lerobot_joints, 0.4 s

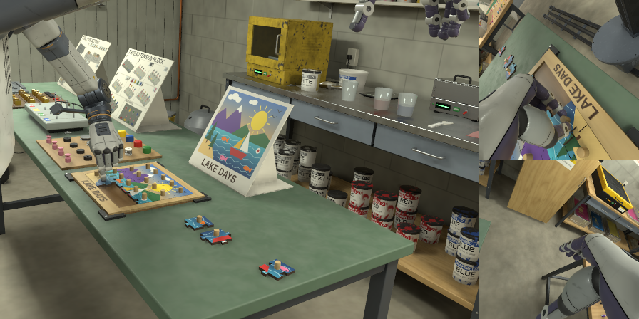R joints 110 17 -82 83 -106 91 -116, 607 -13 469, 0 0 -100, 100 0 0, 96, tips 15 -12 123, 21 106 124, 4 106 125, -13 107 122, -28 104 102. L joints 44 93 -101 61 -18 69 31, 233 645 29, 8 1 -100, -18 98 0, 2, tips 16 -33 124, 17 -55 126, 6 -45 63, -10 -43 56, -22 -42 51. Torso joints 791. Camera 247 -568 478, 27 91 -31, 96 -26 7
{"right_j1.pos": 110.3, "right_j2.pos": 17.5, "right_j3.pos": -81.6, "right_j4.pos": 83.1, "right_j5.pos": -106.2, "right_j6.pos": 91.2, "right_j7.pos": -115.7, "right_grip.pos": 100, "right_thumb_x.pos": 15.0, "right_thumb_y.pos": -12.0, "right_thumb_z.pos": 123.1, "right_index_x.pos": 21.1, "right_index_y.pos": 105.6, "right_index_z.pos": 124.2, "right_middle_x.pos": 4.0, "right_middle_y.pos": 106.3, "right_middle_z.pos": 125.3, "right_ring_x.pos": -12.5, "right_ring_y.pos": 106.7, "right_ring_z.pos": 121.6, "right_little_x.pos": -28.1, "right_little_y.pos": 104.4, "right_little_z.pos": 102.2, "left_j1.pos": 44.0, "left_j2.pos": 92.6, "left_j3.pos": -100.9, "left_j4.pos": 61.5, "left_j5.pos": -18.2, "left_j6.pos": 69.3, "left_j7.pos": 31.3, "left_grip.pos": 2, "left_thumb_x.pos": 15.6, "left_thumb_y.pos": -33.3, "left_thumb_z.pos": 124.0, "left_index_x.pos": 17.5, "left_index_y.pos": -54.9, "left_index_z.pos": 125.6, "left_middle_x.pos": 6.3, "left_middle_y.pos": -44.9, "left_middle_z.pos": 63.1, "left_ring_x.pos": -10.4, "left_ring_y.pos": -43.0, "left_ring_z.pos": 56.0, "left_little_x.pos": -21.9, "left_little_y.pos": -41.8, "left_little_z.pos": 51.0, "t1.pos": 791.2}

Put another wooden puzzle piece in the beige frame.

{"right_j1.pos": 110.3, "right_j2.pos": 17.6, "right_j3.pos": -81.6, "right_j4.pos": 83.2, "right_j5.pos": -106.2, "right_j6.pos": 91.2, "right_j7.pos": -115.7, "right_grip.pos": 100, "right_thumb_x.pos": 14.9, "right_thumb_y.pos": -12.0, "right_thumb_z.pos": 123.1, "right_index_x.pos": 21.1, "right_index_y.pos": 105.6, "right_index_z.pos": 124.3, "right_middle_x.pos": 3.9, "right_middle_y.pos": 106.3, "right_middle_z.pos": 125.3, "right_ring_x.pos": -12.6, "right_ring_y.pos": 106.7, "right_ring_z.pos": 121.6, "right_little_x.pos": -28.1, "right_little_y.pos": 104.3, "right_little_z.pos": 102.2, "left_j1.pos": 44.2, "left_j2.pos": 89.5, "left_j3.pos": -99.9, "left_j4.pos": 57.0, "left_j5.pos": -21.2, "left_j6.pos": 73.7, "left_j7.pos": 36.1, "left_grip.pos": 0, "left_thumb_x.pos": 17.9, "left_thumb_y.pos": -46.0, "left_thumb_z.pos": 120.1, "left_index_x.pos": 18.5, "left_index_y.pos": -42.8, "left_index_z.pos": 120.8, "left_middle_x.pos": 6.2, "left_middle_y.pos": -44.4, "left_middle_z.pos": 63.0, "left_ring_x.pos": -10.7, "left_ring_y.pos": -43.2, "left_ring_z.pos": 56.0, "left_little_x.pos": -21.2, "left_little_y.pos": -40.9, "left_little_z.pos": 51.7, "t1.pos": 791.2}
